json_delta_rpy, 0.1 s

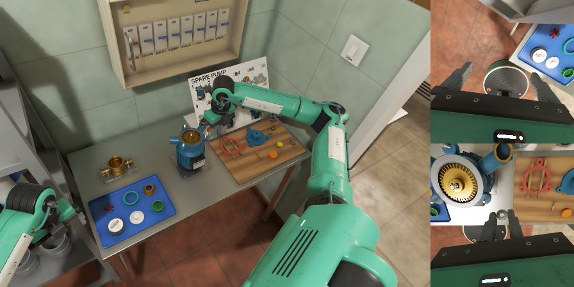R 532 -437 213, 0 0 -100, -18 -98 0, 21. L 608 155 206, 0 0 -100, 0 -100 0, 110. Base. Camera 155 158 996, 34 -54 -77, -78 -62 9

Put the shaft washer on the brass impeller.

{"right": {"position": {"x": 18.1, "y": 14.1, "z": 4.6}, "grip": 0.17}}
